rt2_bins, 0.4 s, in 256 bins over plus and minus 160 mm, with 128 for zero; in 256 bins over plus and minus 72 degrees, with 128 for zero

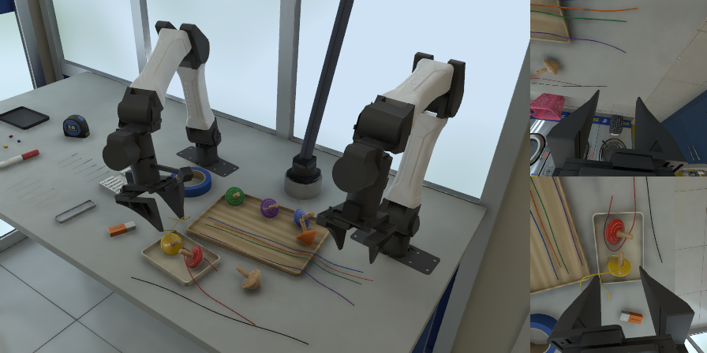R 389 -81 85, 11 30 -95, 98 13 15, 65. L 280 310 146, 31 2 -95, -6 100 1, 61. Camera 933 603 750, -66 -52 -54, -63 78 2

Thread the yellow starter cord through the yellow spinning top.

0 99 109 177 128 128 127 0 128 128 128 128 128 128 48
